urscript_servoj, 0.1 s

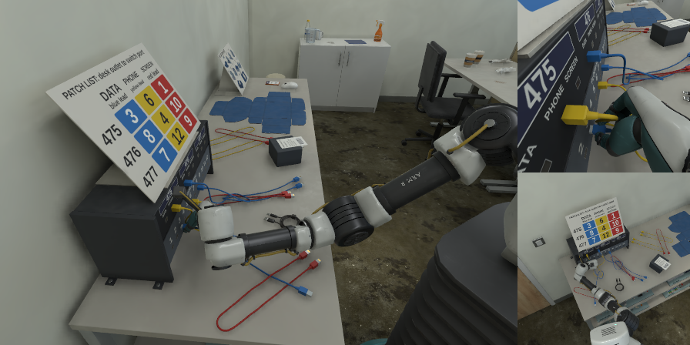R joints 39 21 55 -33 -86 139, 543 -577 87, 50 -43 -75, -71 -70 -7, 2, tips 12 34 124, 16 56 125, 7 45 63, -10 43 56, -22 42 51. Torso joints 376. Base. Camera 647 26 683, -39 -71 -58, -87 48 0
servoj([0.6784, 0.3647, 0.9621, -0.5752, -1.4943, 2.4255])
rq_move(250)
set_thumb([0.012, 0.034, 0.124])
set_index([0.016, 0.056, 0.125])
set_middle([0.007, 0.045, 0.063])
set_ring([-0.010, 0.043, 0.056])
set_little([-0.022, 0.042, 0.051])
set_torso([0.376])
set_base([0.000, 0.000, 0.0000])

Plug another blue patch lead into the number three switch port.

servoj([0.7427, 0.3550, 0.8456, -0.6003, -1.4618, 2.4631])
rq_move(255)
set_thumb([0.018, 0.064, 0.111])
set_index([0.022, 0.026, 0.109])
set_little([-0.021, 0.042, 0.051])
set_base([0.000, 0.000, 0.0003])
